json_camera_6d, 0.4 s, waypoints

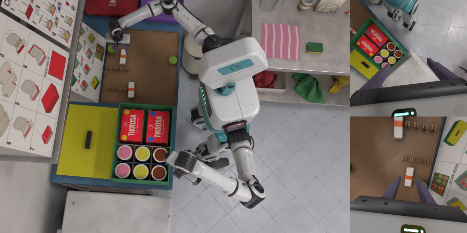R -314 -381 1908, -2 29 96, -100 -8 0, 55. L 26 227 1334, -3 29 96, 79 59 -16, 128. Base. Camera 1836, 3 -29 -96
{"right": {"position": [-0.314, -0.381, 1.908], "rotation": [-0.075, 0.955, -0.288, -0.997, -0.079, -0.002], "gripper": 0.055}, "left": {"position": [0.026, 0.227, 1.334], "rotation": [0.610, -0.753, 0.248, 0.792, 0.590, -0.155], "gripper": 0.128}, "base": [0.000, 0.000, 0.000]}

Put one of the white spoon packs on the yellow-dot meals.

{"right": {"position": [-0.319, -0.382, 1.966], "rotation": [-0.076, 0.954, -0.288, -0.997, -0.081, -0.005], "gripper": 0.055}, "left": {"position": [0.026, 0.227, 1.334], "rotation": [0.610, -0.753, 0.248, 0.792, 0.590, -0.156], "gripper": 0.128}, "base": [0.000, 0.000, 0.000]}
